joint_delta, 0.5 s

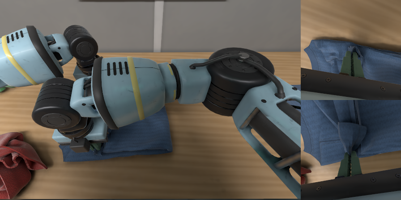R joints 117 -13 -94 88 87 -86 97, 355 162 846, 0 1 -100, 8 -100 -1, 4. L joints 112 36 -85 92 82 -89 60, 561 182 848, 4 0 -100, 7 -100 1, 3. Torso joints 364. Base. Head 0 52. Camera 204 0 1258, 62 0 -79, 0 -100 0

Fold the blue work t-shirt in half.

R489502505517485523515512 L506496487497489477506513 B500500500
